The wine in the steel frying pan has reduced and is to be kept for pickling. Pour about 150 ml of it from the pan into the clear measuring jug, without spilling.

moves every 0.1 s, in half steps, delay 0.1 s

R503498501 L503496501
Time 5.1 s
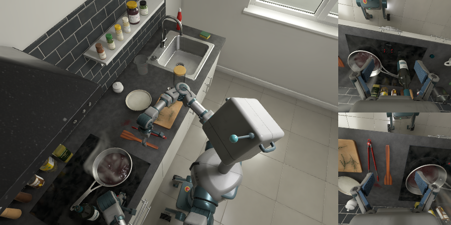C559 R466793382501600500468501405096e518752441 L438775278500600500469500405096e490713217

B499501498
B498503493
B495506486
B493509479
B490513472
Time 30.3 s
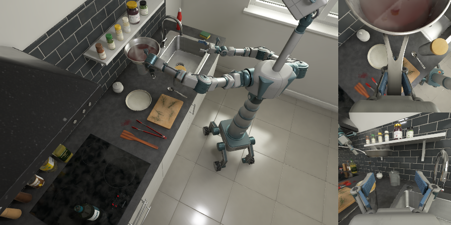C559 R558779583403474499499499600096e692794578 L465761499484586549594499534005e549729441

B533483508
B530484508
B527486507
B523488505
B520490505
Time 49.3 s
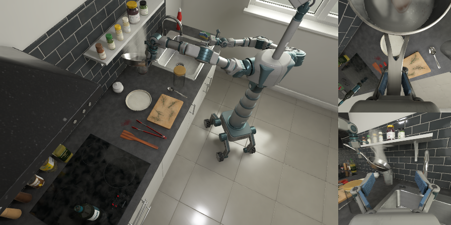C559 R561779601403474496496499600096e695792605 L458771511469595498586529542005e553720483

L505534472535500504500e482544447
Re491490489 L506540475535500504500e481548449
L507540477535498504500e484548450
Re491488489 L513534476535498504500e491544451
L535524471534496502500e508532437
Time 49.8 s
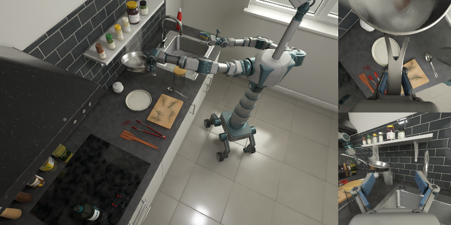C559 R560778601403474496496499600096e695792605 L459786504472593525587513548005e553729468

L556508463532492503500e529514425
L567502458532492503500e537514423
L562498463530494504500e533520434
L546496475524494504500e520522453
L530494484517496503500e507522472
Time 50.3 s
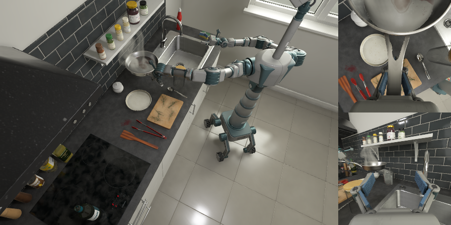C559 R561778601404474496496499600096e695792605 L471789496471587539584503555005e565729451

Le495524485
L508490498511500506500
hold
hold
hold
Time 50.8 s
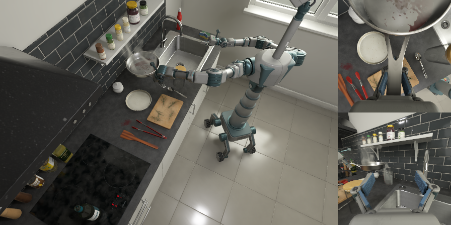C559 R561779601403474496496499600096e695791605 L473790495473587540583501555005e566729450

hold
hold
hold
hold
hold
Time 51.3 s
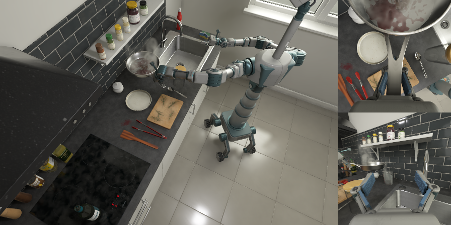C559 R561778601403474496496499600096e695791605 L473790495473587540583501555005e566729450

hold
hold
R507494497
hold
hold
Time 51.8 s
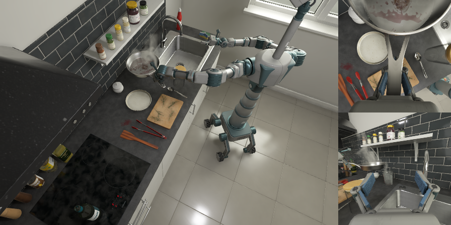C559 R561778601403474496496499600096e695791605 L473790495472587540583501555005e566729450

hold
hold
hold
hold
hold
